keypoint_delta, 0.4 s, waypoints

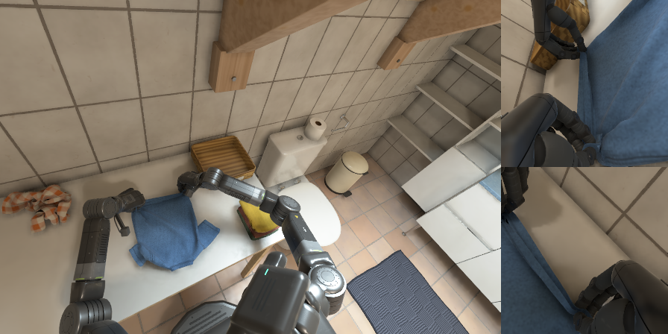R -71 970 594, -10 99 -6, -78 -4 62, 0, tips 16 43 122, 21 56 125, 4 55 124, -12 52 122, -27 54 110. L -248 967 491, -15 96 23, -69 7 -72, 0, tips 15 -41 123, 20 -56 125, 4 -54 125, -12 -50 122, -27 -52 110. Base. Camera 994, 18 76 62, 97 -23 0

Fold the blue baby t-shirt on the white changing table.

R502501493497502508483498520t499490502i500505500m500506501r500509500l500505500 L500500500497500497503500503t501492497i500507498m500501499r500500500l500500500
